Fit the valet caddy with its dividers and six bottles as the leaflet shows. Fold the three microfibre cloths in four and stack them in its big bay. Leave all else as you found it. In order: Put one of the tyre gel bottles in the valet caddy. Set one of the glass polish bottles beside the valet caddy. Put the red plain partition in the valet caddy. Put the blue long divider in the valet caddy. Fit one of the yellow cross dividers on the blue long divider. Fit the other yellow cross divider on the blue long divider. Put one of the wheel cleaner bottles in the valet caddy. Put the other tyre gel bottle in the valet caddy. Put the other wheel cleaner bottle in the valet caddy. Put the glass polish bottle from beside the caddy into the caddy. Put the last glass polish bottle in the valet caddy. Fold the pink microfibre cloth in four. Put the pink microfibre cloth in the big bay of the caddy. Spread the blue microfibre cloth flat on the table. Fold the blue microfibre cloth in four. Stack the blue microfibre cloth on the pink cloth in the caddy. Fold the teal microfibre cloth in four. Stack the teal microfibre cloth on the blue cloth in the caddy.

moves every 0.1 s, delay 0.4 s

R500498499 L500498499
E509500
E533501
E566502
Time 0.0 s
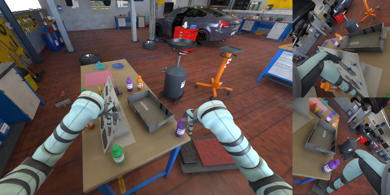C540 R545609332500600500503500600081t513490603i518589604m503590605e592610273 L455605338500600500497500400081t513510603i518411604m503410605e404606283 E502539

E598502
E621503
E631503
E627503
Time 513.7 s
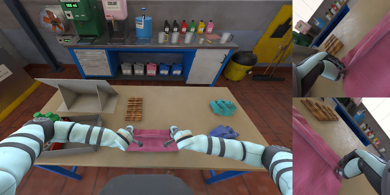C546 R534661325500600500501500600003t512533603i517549605m504550605e602599276 L474661325500600500500500400003t512467604i518452605m503451605e405589296 E500545

R499499502t499493500i500502500m500503500 L500499502t500507500i500497500m500497500
R499499502t499492499i500505500m500506500 L500499502t500508500i500495500m500494500
R500500502t499495499 L500499502t500506500i500496500
R500500502t499494499i500506500m500505500 L500499502t500507500i500495500m500495500
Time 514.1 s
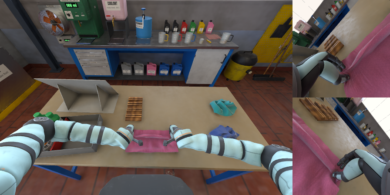C546 R534661326500600500501500600023t514519605i518555605m504554605e602599276 L474661327500600500500500400022t513480604i518445605m503446605e405589296 E500545

R500499501i500505500m500504500 L500499502i500495500m500496500
R500499501t499495500i500505500m500505500 L500499501t500505499i500495500m500495500
R500499502i500504500m500505500 L500499501t500504499i500496500m500496500
R500499502t500496500i500504500m500505500 L500499502t500504500i500496500m500496500
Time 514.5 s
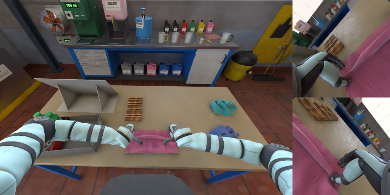C546 R534661328500600500501500600036t513512604i518560605m504560605e601599277 L474661328500600500500500400036t513488604i518440605m503440605e405589296 E500545

R500499502m500503500 L499499502m500497500
Rt500499501 L499499501t500501501
Rt499501501 Lt500499500i500501500m500501500
Rt500506501i500496500m500498500 Lt500490500i500506499m500503499
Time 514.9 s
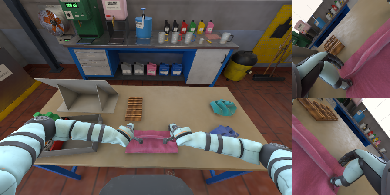C546 R534661329500600500501500600045t513508604i518565605m504565605e601599277 L474661329500600500500500400045t513492603i518435605m503435605e405589296 E500545

R500500499t500514499i500492499m500496499 Lt500482499i500510499m500506499
Rt501521498i500487498m500493499 L500500499t501479498i500512498m500507499
Rm500494499 Lt501488499i500508499
Rt501509499m500494500 Lt500496500i500504500m500505500
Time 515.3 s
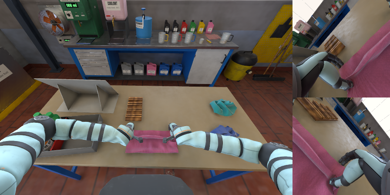C546 R534661329500600500501500600049t513506604i518568605m504568605e601599278 L474661330500600500500500400049t513494604i518433605m503433605e405588297 E500545

Rt500502500i500497500m500495500 Lt500501501
Rt499498501i500499501 Lt499502501i500500501m500503501
L500499499i500501501m500503501
Rm500498501 Lt499510501i500491501m500494501
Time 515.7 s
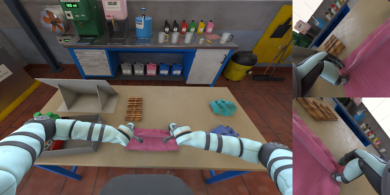C546 R534661329500600500501500600024t513522603i518556604m504562604e601599278 L474661330500600500500500400022t514476603i518444604m503439604e405588297 E500545

Lt499516501i500487501m500489501
Rt500498500 Lt499518500i500488500m500489500
Rm500499500 Lt500515500
Lt500510500
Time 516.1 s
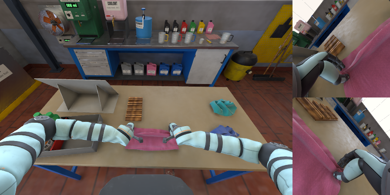C546 R534661329500600500501500600020t513523604i518555605m504557605e601599278 L474661330500600500500500400022t513478604i518444605m503442605e406588297 E500545

hold
Rt500498501 Lt500503500
Lt501500500
R500499499 Lt500498500
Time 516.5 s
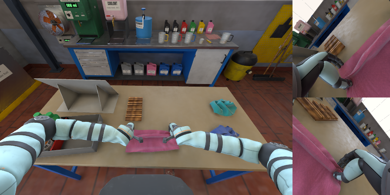C546 R534661329500600500501500600020t513523603i518554605m504556605e601599278 L474661330500600500500500400049t512494604i518432605m503432605e405588297 E500545

R500495499 L500495499t500497500
R500490499 L500490500t500496500
R500484500 L500485500t500495500
R501480501i500504501m500502500 L500481500t500496500
R503479503500500499500t500494500i500509501m500508500 L498479503t500497500
R505479506t500489500i500513500m500512500 L497479506
